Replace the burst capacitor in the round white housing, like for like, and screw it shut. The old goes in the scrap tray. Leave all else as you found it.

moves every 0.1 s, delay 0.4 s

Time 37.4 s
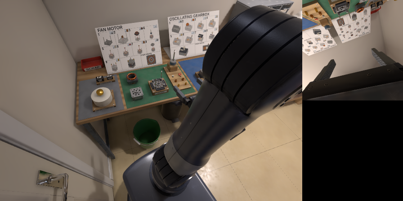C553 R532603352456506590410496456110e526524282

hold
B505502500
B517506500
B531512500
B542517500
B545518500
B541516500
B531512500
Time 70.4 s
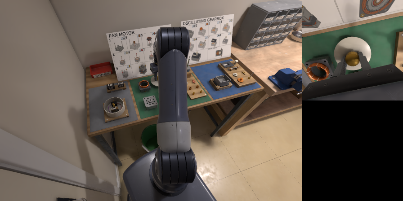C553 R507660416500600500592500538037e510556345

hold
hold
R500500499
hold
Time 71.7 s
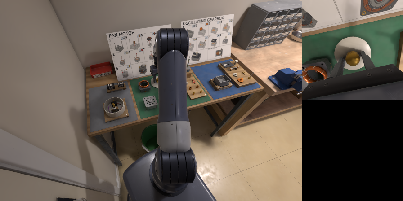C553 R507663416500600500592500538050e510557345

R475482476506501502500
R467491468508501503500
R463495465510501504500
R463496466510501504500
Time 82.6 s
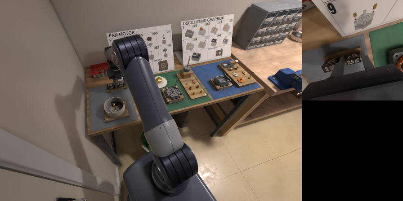C553 R444661404500600500595500530047e479561340

hold
R501494500
R501488500
R501483500
R501480499
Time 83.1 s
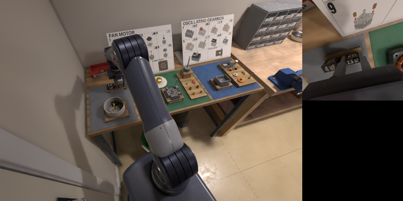C553 R444661404500600500595500530037e479560339

R500471498
R500465494
R501469479
R501478464
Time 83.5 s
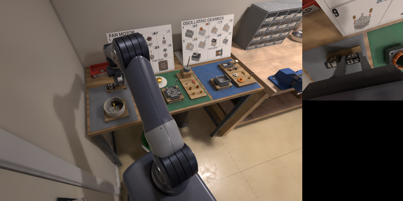C553 R444656404500600501595500530037e480559338

R500487455
R500495451
R501499451
R501499451
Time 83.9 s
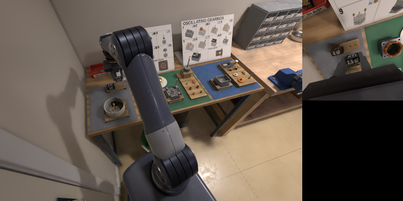C553 R444643398500600501595500530037e482551332

R501499450
R501499451
R501501454
R500503462
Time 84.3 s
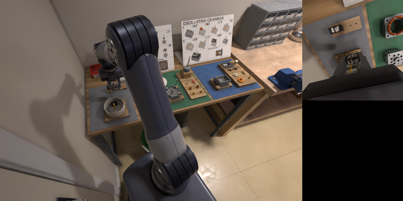C553 R444641377500600501595500530037e485540319

R500509477
R501513490
R501510498
hold
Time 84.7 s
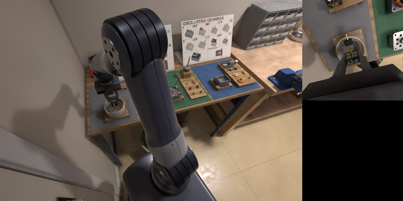C553 R444642357500600501595499530037e488533306

hold
hold
R501508501
R501516501
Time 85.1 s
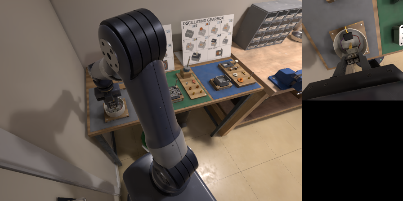C553 R444646352500600500595500530037e487532305

R501517500
R501514500
R501511499
R501508499
R501507500
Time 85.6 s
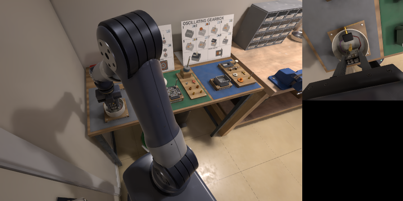C553 R444650353500600500595500530037e485534307

R501507500
R501508500
R501510500
R501509500
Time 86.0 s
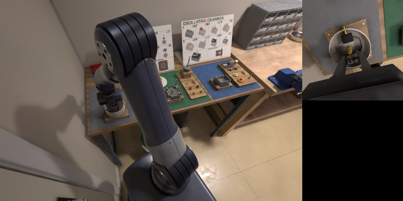C553 R444655353500600500595500530037e483536309

hold
hold
R501502500
R501498500
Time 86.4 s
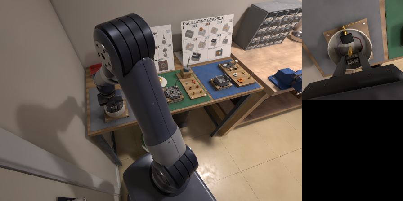C553 R444657353500600500596500530037e482536310

R501497500
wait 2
R501497500500500500510
R501497500500500500509
hold
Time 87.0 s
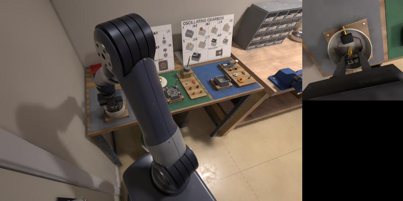C553 R444657353500600500596500530037e483536310

hold
R501495499
R501485499
R502476501
R505472505
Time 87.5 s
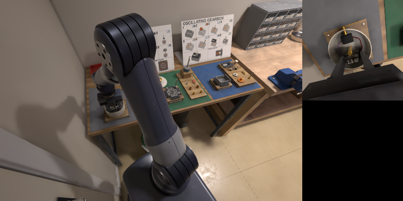C553 R444656353500600500596500529046e483536310

R514478514503499501500
R525488526507497502500
R533495534510495503500
R537499539511495503500
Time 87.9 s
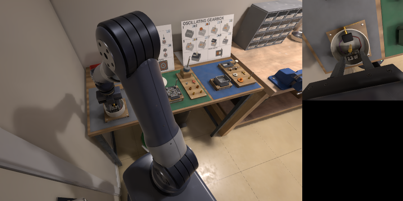C553 R445650353500600500596500530046e485534307

R537500540511496503500
R538500541511496503500
R538501540509495502500
R539502540506495501500
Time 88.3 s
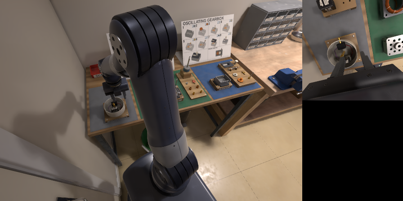C553 R454644363497600509594500534046e493531305

R539503539501496499505
R539505536496496497500
R540507535492495496505
R539507534490496496500
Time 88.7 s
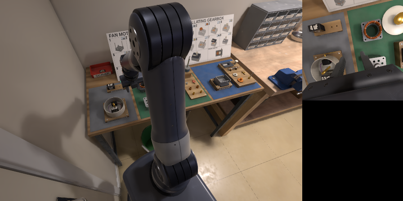C553 R470644381492597524592498540046e499531310

R539506535490496495504
R538506534490496495500
R533505528492496496500
R526504522494497497500
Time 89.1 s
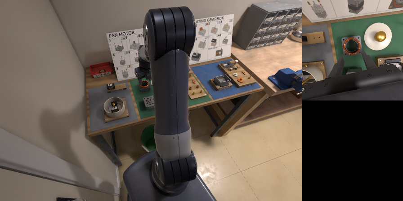C553 R485646396492598520589498545054e504537322

R516502513
R507501505499500499500
hold
hold
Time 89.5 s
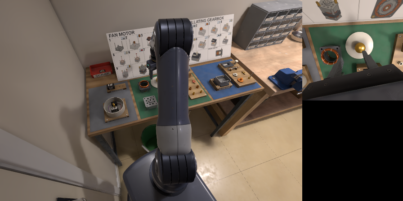C553 R503649412498600503585500552058e509548337

hold
hold
hold
R499499499
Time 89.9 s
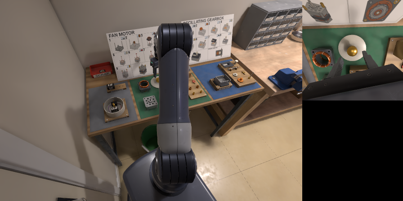C553 R507650416500600500585500553058e511552341

hold
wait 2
R500509499500500500497
R500519499
R500523499500500500495
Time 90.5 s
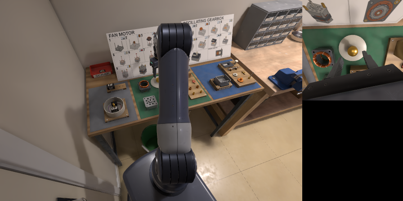C553 R507649416500600500585500553058e510552341

R500522499500500500492
R500520499
R500517499
R500510499
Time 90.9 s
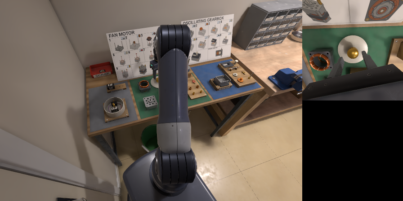C553 R507655416500600500585500553051e510554343

R500502499
hold
R500499499500500500480
hold
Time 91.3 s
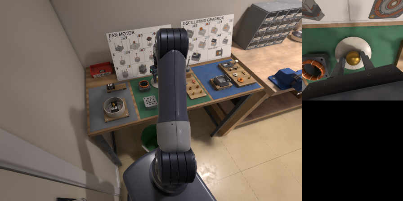C553 R506663416500600500585500553047e510558346

hold
hold
hold
hold
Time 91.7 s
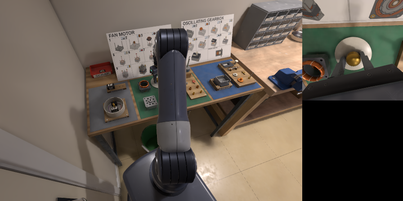C553 R506664416500600500585500553045e510558346

R501489499500497501500
R501477499500493501500
R501463500501490500500
R498455498500488500500
R490456491500487500500
R481465482500487500500
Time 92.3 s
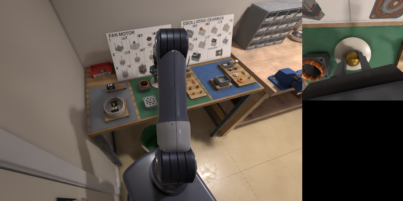C553 R506662416500600500584500555036e510557345

R471480473500489500500
R464493467500492500500
R462499465500493500500
R462499465500493500500
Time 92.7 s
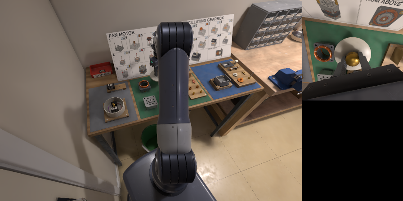C553 R505645414500600500573500568036e510550339

R462499465499493500500
R462499465499493500500
R463499465500492501500
R462498465500492501500
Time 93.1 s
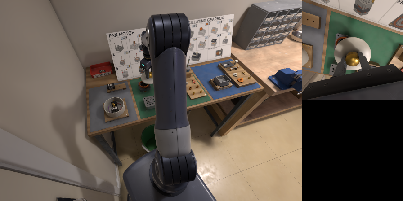C553 R490640401500600501563499578036e504541328

R462498465500493500500
R462499465499493500500
R462499464499493501500
R463499466500493501500
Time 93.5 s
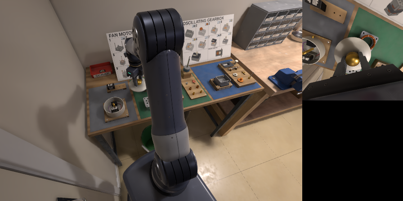C553 R474640386500600501554499584036e498536319

R465499468500493500500
R468501471500494500500
R479506480500496501500
R490510490
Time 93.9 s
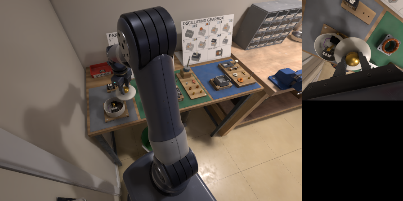C553 R457640371500600500544500590036e492534311

R498508497499499500500
hold
hold
hold
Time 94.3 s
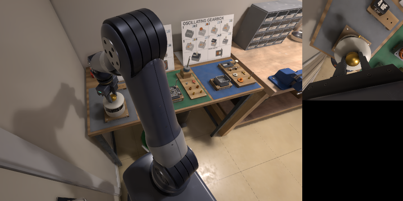C553 R443642359500600501536499593036e487533307

hold
hold
R502499500
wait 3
R501505500
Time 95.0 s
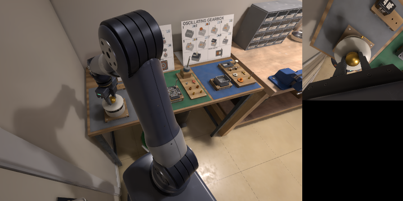C553 R442644358500600500535500594036e486534307

R501510500
R501511500
R500508500500504501500
R501504499500521500500
R502501499501539500500
